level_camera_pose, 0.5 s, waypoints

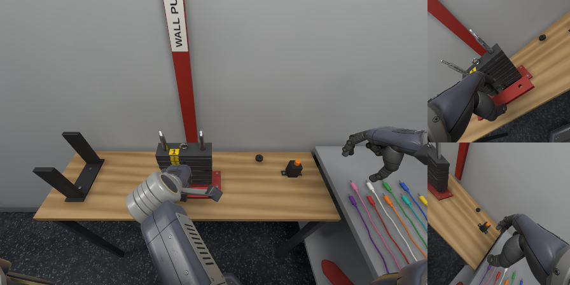R 364 369 264, -1 100 0, -26 -1 97, 63, tips 15 7 124, 24 86 125, 7 86 125, -10 40 66, -21 39 60. L -84 495 255, 0 100 2, -2 2 -100, 26, tips 15 -26 124, 23 -67 125, 6 -67 125, -10 -41 57, -22 -42 52. Base. Head 0 48. Camera 1421, 0 74 67, 100 0 0
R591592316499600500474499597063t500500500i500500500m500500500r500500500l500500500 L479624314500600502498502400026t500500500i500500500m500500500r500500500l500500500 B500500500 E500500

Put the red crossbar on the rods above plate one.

Rt500499500i500500501l501501500 L477598327500600502498502400011t504463484i498520493m500519492r500499499
